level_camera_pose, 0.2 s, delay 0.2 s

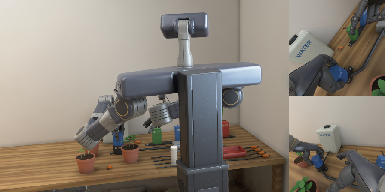R -12 615 2023, -71 70 -12, -17 0 98, 96, tips 15 -12 123, 23 106 124, 6 106 125, -9 40 66, -21 39 59. L -169 665 2049, -2 100 -9, -28 -9 -96, 47, tips 18 -17 124, 21 -78 125, 4 -79 125, -13 -71 122, -28 -73 110. Base. Camera 754, -1 21 98, 100 5 0
R497654756429570488483500598096t500500500i500500500m500500500r500500500l500500500 L458666762498600491472491404047t500500500i500500500m500500500r500500500l500500500 B500500500

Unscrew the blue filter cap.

L458666763505600492554490416031t500466490i499522495m501513497r501502499
